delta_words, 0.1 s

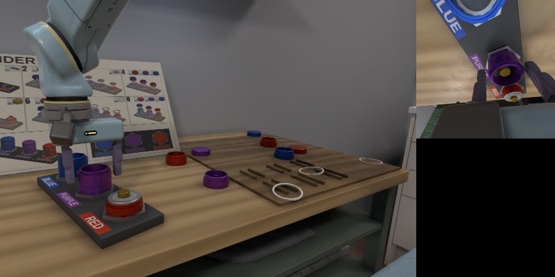R -212 154 412, 0 100 -1, 82 0 57, 62. Base. Camera 206, 1 21 98, 100 -2 0

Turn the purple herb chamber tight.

R right 11 near 9 ccw 28
